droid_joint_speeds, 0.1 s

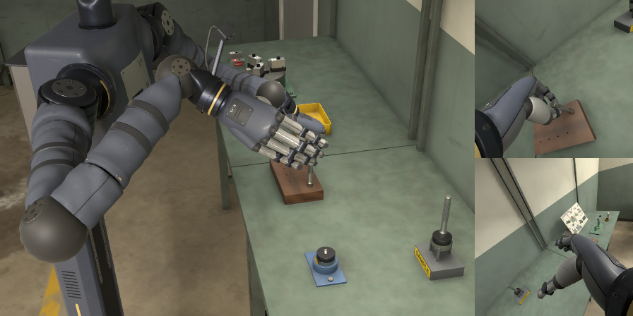R joints 73 70 -45 138 -130 87 -54, 509 -250 506, 63 50 -60, 64 -76 3, 96, tips 15 -12 123, 21 106 124, 4 106 125, -13 107 122, -28 104 102. L joints 14 47 -34 122 12 -89 71, 465 282 130, 0 0 -100, -88 -47 0, 1, tips 15 -34 124, 16 -57 126, 7 -44 68, -10 -40 60, -21 -39 54. Torso joints 863. Base. Camera 634 -1154 1023, -21 82 -53, 97 22 -5

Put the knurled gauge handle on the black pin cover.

[0.00, 0.01, 0.00, 0.00, 0.00, 0.00, 0.00, 0.00, 0.000, 0.000, 0.000, 0.000, 0.000, 0.000, 0.000, 0.000, 0.000, 0.000, 0.000, 0.000, 0.000, 0.000, 0.000, 0.08, 0.02, 0.06, 0.11, 0.10, -0.16, -0.04, 1.00, 0.000, 0.000, 0.000, 0.000, 0.000, 0.000, 0.000, -0.001, -0.019, 0.001, -0.009, -0.017, -0.004, -0.011, -0.012, 0.000, 0.000, 0.000, 0.00]
